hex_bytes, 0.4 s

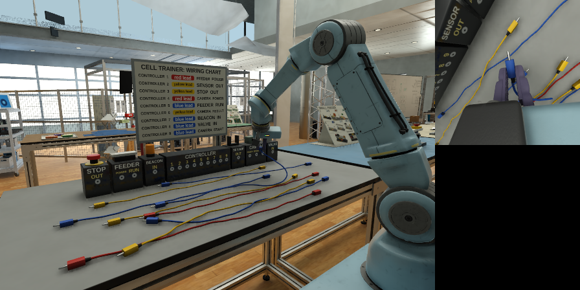R 167 175 976, 4 89 45, 99 1 -11, 12. Base. Camera 293, 0 17 99, 100 1 0

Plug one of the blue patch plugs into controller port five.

6013C97769757FA505FFF800800800
